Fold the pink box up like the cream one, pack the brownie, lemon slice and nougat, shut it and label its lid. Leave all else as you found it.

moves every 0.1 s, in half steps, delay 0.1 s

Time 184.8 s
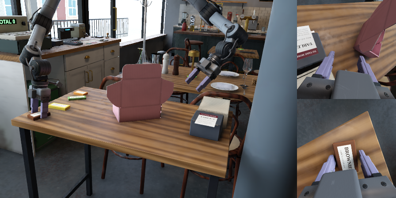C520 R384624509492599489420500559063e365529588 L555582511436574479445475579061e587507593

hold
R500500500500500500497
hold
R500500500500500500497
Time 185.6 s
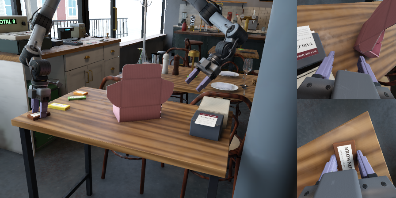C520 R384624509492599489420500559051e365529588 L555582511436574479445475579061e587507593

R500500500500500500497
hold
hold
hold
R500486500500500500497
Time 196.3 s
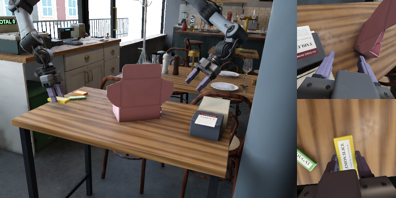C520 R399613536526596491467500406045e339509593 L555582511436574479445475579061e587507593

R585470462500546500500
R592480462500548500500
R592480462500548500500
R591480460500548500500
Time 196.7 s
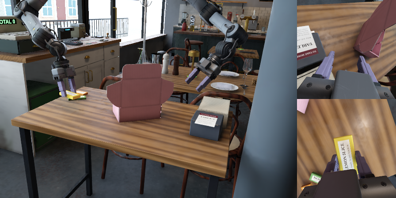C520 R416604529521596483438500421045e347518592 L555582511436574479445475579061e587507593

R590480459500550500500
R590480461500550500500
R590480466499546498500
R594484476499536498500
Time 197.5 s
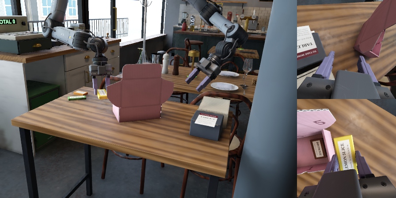C520 R460598518509596474405500469045e386536582 L555582511436574479444475579061e587507593

R599502521
R600502519
R600502519500500500500
R598502519
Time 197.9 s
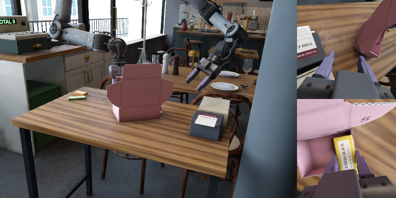C520 R479598521509596474405500469045e396536576 L555582511436574479445475579061e587507593

R592504518
R575514517
R556520512e546486478
R528514506
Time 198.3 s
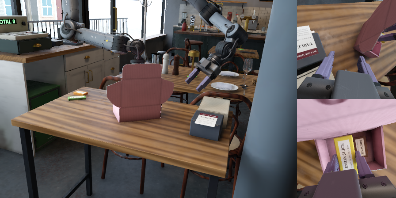C520 R499600525508596474405500469045e411534570 L555582511436574479445475579061e587507593

hold
hold
hold
R500532503
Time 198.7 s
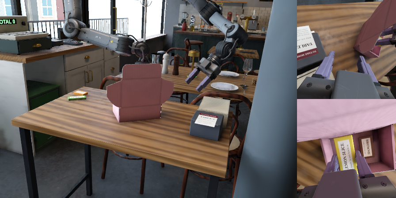C520 R503602526509596474405500469045e414533569 L555582511436574479445475579061e587507593

R498564504
R498576504
R501572502
R502558499
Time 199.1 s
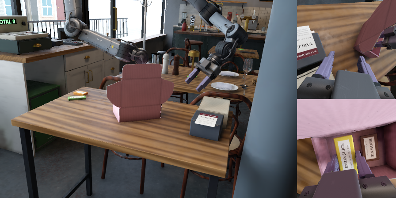C520 R502613527508596474405500469045e416532567 L555582511436574479445475579061e587507593

R500542500500500500510
R500522500
R500506500
hold
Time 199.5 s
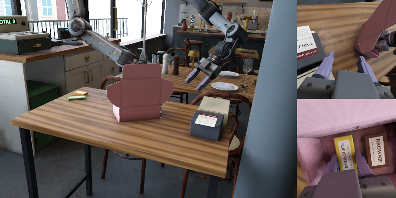C520 R503623527508596474405500469045e421531567 L555582511436574479445475579061e587507593

hold
hold
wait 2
R500464503
R499428506
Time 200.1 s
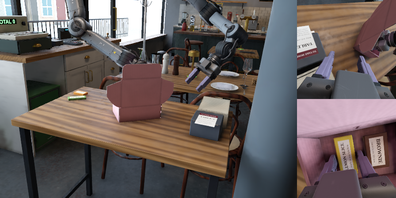C520 R502622527508596474405500469055e419531567 L555582511436574479445475579061e587507593

R493408503
R481408502
R449432495
R418464487500500500503
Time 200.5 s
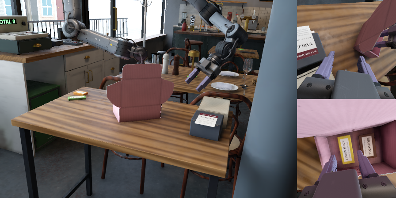C520 R501605528509596474405500469055e412533570 L555582511436574479445475579061e587507593

R400484481e419508521
R397492480500500500504
R397496478
R398498482
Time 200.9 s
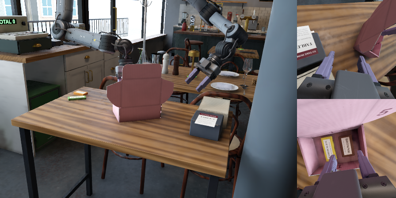C520 R481599524509596474405501469059e396535575 L555582511436574479445475579061e587507593

R396498486501504502500
R399498496500512503500
R412502527498532501500
R426504557500554500500
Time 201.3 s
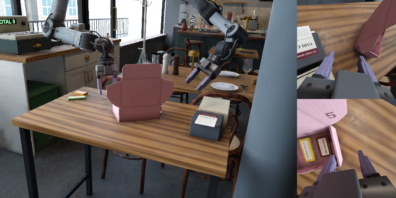C520 R458599521508596474404500473059e381535584 L555582511436574479445475579061e587507593

R431506574500564500500
R435506575500566500500
R434506574500566500500
R435506575500566500500
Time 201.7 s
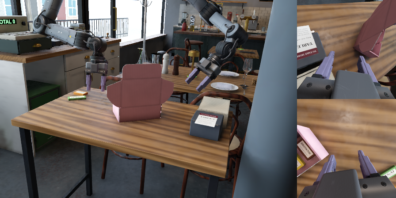C520 R442600535496596473402500517059e367530592 L555582511436574479445475579061e587507593

R433508577501564502500
R433508577501564502500
R435506575498566501500
R435506575498566501500
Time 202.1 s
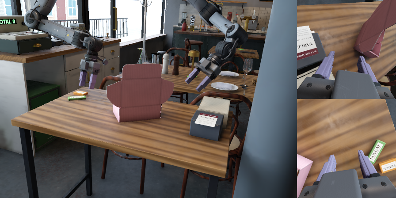C520 R428601552483596479422500563059e355524595 L555582511436574479445475579061e587507593

R437512571500564500500
R443522566500558500500
R463540543500536500500
R483552517
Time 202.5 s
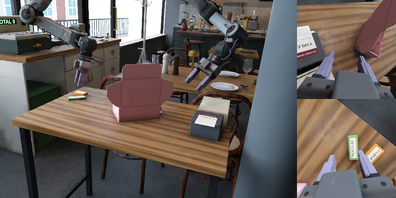C520 R414604568475596489460500592059e348519601 L555582511436574479445475579061e587507593

R498536504500502500500
hold
hold
R499500498
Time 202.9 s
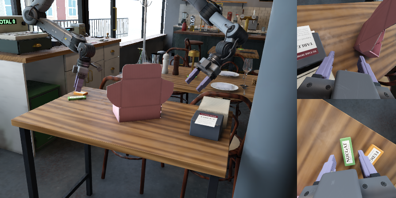C520 R412611570474596490466500594059e350520605 L555582511436574479445475579061e587507593

R500506500500500500497
R501530502500500500496e510508502
R501554502e519514505
R501556502500500500497e523516507
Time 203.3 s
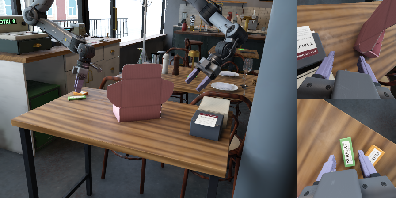C520 R412614570474596490466500594055e351521605 L555582511436574479445475579061e587507593

R501546502e521514506
R500526500500500500497e511508504
Re503502503
hold
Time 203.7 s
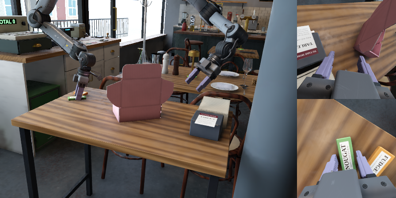C520 R412624571474596490466500594049e356524606 L555582511436574479445475579061e587507593

R501500502502500499497
hold
R500500500500500500497
hold
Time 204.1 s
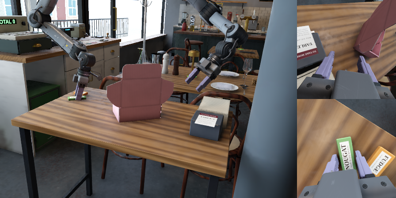C520 R412624571474596491466500594046e356524607 L555582511436574479445475579061e587507593

R500500500500500500497
hold
R500500500500500500497
hold
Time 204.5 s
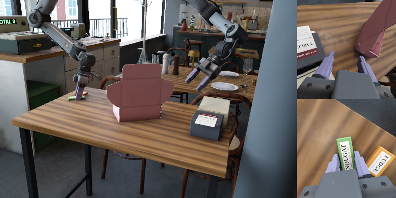C520 R412624571474596491466500594040e356524607 L555582511436574479445475579061e587507593

R500500500500500500497
hold
hold
hold
R500466500
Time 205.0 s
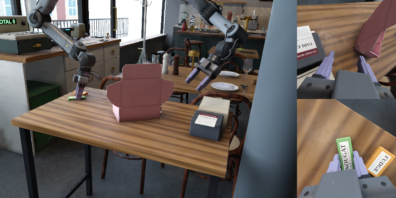C520 R412624571474596491466500594035e356524607 L555582511436574479445475579061e587507593

R502434496500498500500
R509426480500484500500
R524434460500468500500
R539454437500452500500
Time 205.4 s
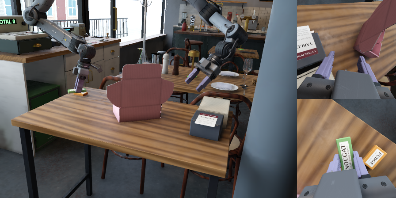C520 R415609566476596487454500589035e350521602 L555582511436574479445475579061e587507593

R548474426500442500500
R551482420500436500500
R553484419500436500500
R553484419500436500500
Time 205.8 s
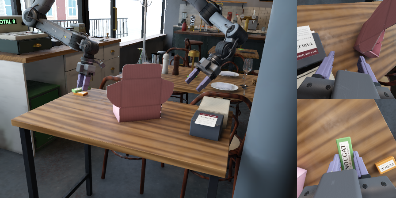C520 R426604549484596478419500559035e355524596 L555582511436574479445475579061e587507593

R553482419500436500500
R551484420500436500500e541524485
R551484420500436500500
R550482419500436500500
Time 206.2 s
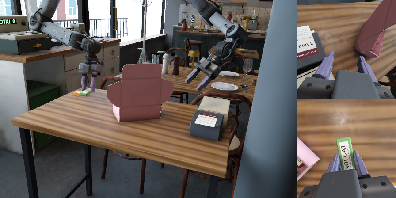C520 R437601531496596473401500513035e365530593 L555582511436574479444475579061e587507593

R554484423500438500500
R565486437500446500500
R577488456500458500500
R590494484500476500500
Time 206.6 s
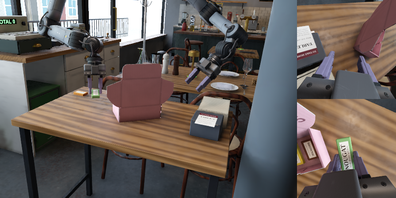C520 R449598518506596473403500476035e376534588 L555582511436574479445475579061e587507593

R599500508
R600504519
R600504522
R600502519
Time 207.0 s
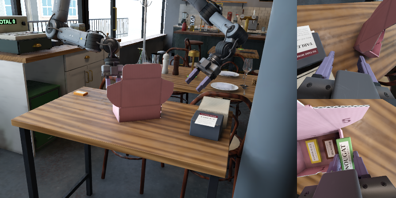C520 R473598520508596474405499469035e392535577 L555582511436574479445475579061e587507593

R600502519
R599502521
R595504519e570490469
R577512515e560488472
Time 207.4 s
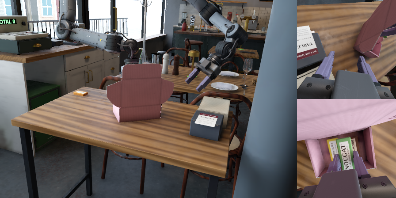C520 R495599525508596474405499469035e408534570 L555582511436574479445475579061e587507593

R556520509
R528516506
R508504504
hold
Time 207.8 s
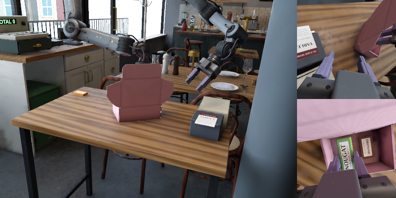C520 R503602526508596474405499469035e415533568 L555582511436574479445475579061e587507593

hold
R502528499
R502554496
R500562497
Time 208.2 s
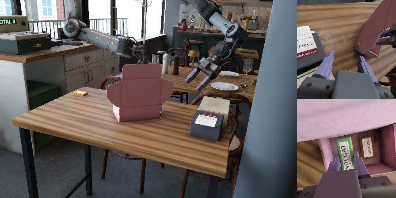C520 R503608526508596474405499469035e416532567 L555582511436574479445475579061e587507593

R502560499
R501550502
R500534500499498498512
R500516500
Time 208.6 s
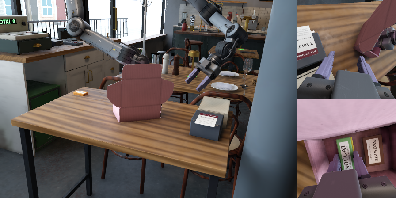C520 R503619526508596474405500469035e419531566 L555582511436574479445475579061e587507593

hold
hold
hold
hold
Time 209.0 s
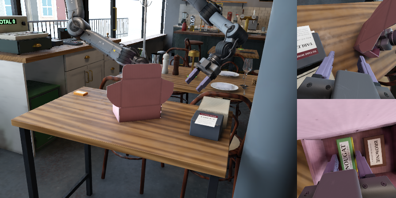C520 R503619526509596473405500469047e419531566 L555582511436574479445475579061e587507593

hold
hold
R500466503
R499430506
R495410507
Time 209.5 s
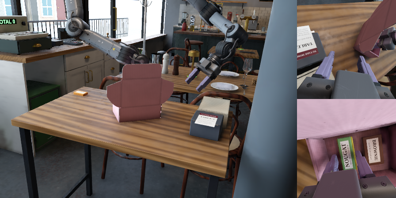C520 R503612527509596473405500469047e416532567 L555582511436574479445475579061e587507593

R489408506502500499504
R464424500502490496500
R434448494499480493509e427514528
R412470489498474491500
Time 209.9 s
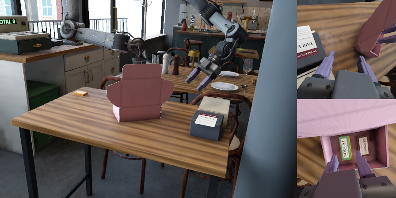C520 R498596527513596475407503464053e410534571 L556582511436574479445475579061e587507593

R406480486498472488505
R406484486500472487500
R407484483500470487500e433498538
R412486473499466486500
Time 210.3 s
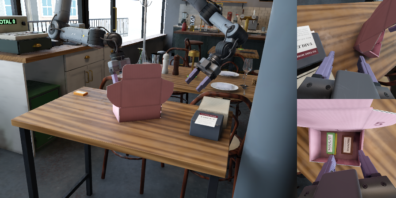C520 R477591524527594478417510445061e391536580 L555582511436574479445475579061e587507593

R418488458499460486500
R426490449499456483500
R431490440499454480503
R431490437499452480500
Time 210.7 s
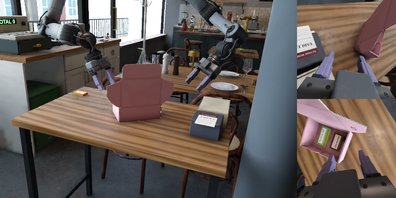C520 R460589514544589487440518422061e379533578 L555582511436574479445475579061e587507593

R436488436499452480500e464454421
R452490431499454480500e473440399
R474492423499458480500e496430383
R503494418500464484500e534432383
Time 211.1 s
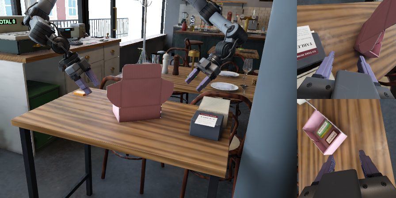C520 R448587500558581505475524406064e371523561 L555582511436574479444475579061e587507593

R528496421500472487500e569434385 L500500500
R545498435500478490500e589438403 L486508498e499500498
R551500451499482493500e600440420 L465516498e496502498
R550500470499486496500e593452443 L451518496e490510498
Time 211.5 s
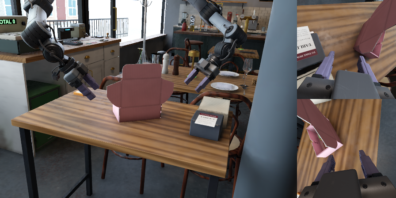C520 R456586483564575519499526403064e390505533 L551584510436574479445475579061e586507593

R550500495e549484481 L448514493
R544502513e511512507 L454508491
R524504514e498514510 L473504496
hold
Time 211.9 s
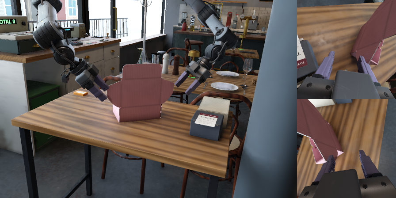C520 R465586484563574521502525403064e396504531 L542586509436574479445475579061e584510592

hold
L500500500
hold
R498500501
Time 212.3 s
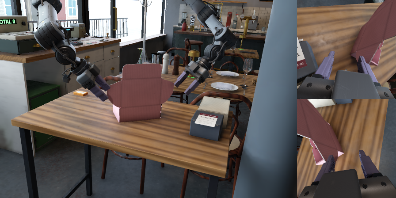C520 R465586484563574521502525403064e396504531 L542586509436574479445475579061e584510592

R498500507 L498500510
R496500514500498500500 L495500519
R495502519 L494502525
R495502519502502499500 L494500521503498500500
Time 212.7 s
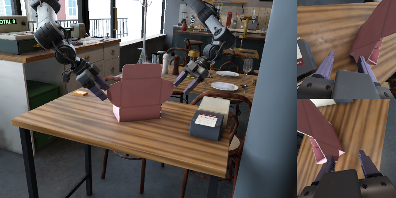C520 R464586486563574521503525403064e393506533 L542586512436574479445475579061e585510596

R486508521521526506500 L500508526523474507500
R476516524547554516500 L506516533547444516500
R474518531562570519500 L504520543559430519500
R475516536562572519500 L500518544562428519500
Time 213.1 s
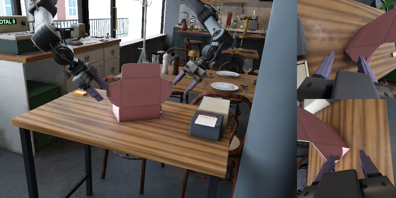C520 R461588491563575521475546415064e389510537 L542588518437574479429454553061e585512600

R481512541555564517500 L488512543556434519503
R491510546545554515500e464526542 L480508545547446516503
R502506547530536509500e468520536 L470504537529466510503
R514502543 L464502526510488502503
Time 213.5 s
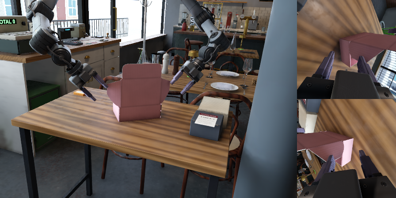C520 R457591500563575521438565457064e382516545 L540591528437574479424435497063e583516610

R526500533489488496500 L463498509489512496500
R535496521472468491500 L463496496472532491500
R539494507457448485500 L465494482457552488500
R542492497447432481500 L469492474446566484500
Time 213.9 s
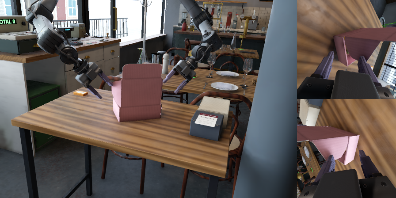C520 R463590506563574522452560436064e380518549 L531590528436574479423440523064e582517612

R544490488441422478500 L472490466439576482500
R547486485441416478500 L473488460439584482500
R546484484443414477500 L473484460442586485500
R540482486447414476500 L475482466442586488500
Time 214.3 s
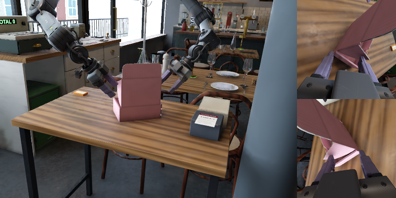C520 R473587503561574528513526404064e389512539 L524588520435574486452474584064e582514599

R532482495449414475500 L476482476441588491500
R530480502449412472500e543450458 L476480483443588492500
R524480511449412469500e530454463 L473478496442586495500
R519482523452416466500e518466475 L469480509445584498500
